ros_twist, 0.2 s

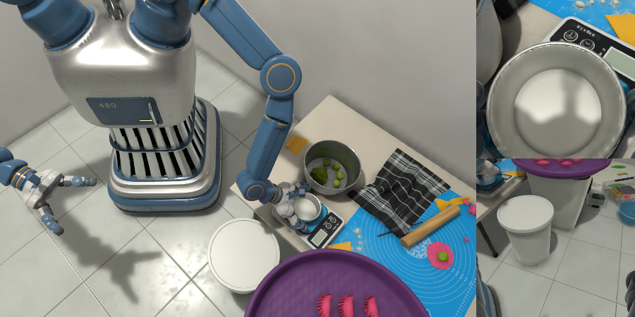R 430 -116 246, 39 84 -37, 90 -43 -4, 115, tips 0 -72 116, 15 70 117, -15 70 117. L 381 514 67, 7 76 -64, 100 -9 0, 105, tips 0 64 116, 16 -63 117, -15 -63 118. Camera 736 310 1022, -49 0 -87, 2 100 0

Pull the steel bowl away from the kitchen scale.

right_twist: {linear: {x: 0.000, y: 0.000, z: 0.000}, angular: {x: 0.00, y: 0.00, z: 0.00}}
right_gripper: {position: 0.115}
right_thumb: {thumb_x: 0.000, thumb_y: 0.000, thumb_z: 0.000}
right_index: {index_x: 0.000, index_y: 0.000, index_z: 0.000}
right_middle: {middle_x: 0.000, middle_y: 0.000, middle_z: 0.000}
left_twist: {linear: {x: -0.002, y: -0.014, z: 0.013}, angular: {x: 0.00, y: 0.00, z: 0.00}}
left_gripper: {position: 0.105}
left_thumb: {thumb_x: 0.000, thumb_y: 0.000, thumb_z: 0.000}
left_index: {index_x: 0.000, index_y: 0.000, index_z: 0.000}
left_middle: {middle_x: 0.000, middle_y: 0.000, middle_z: 0.000}
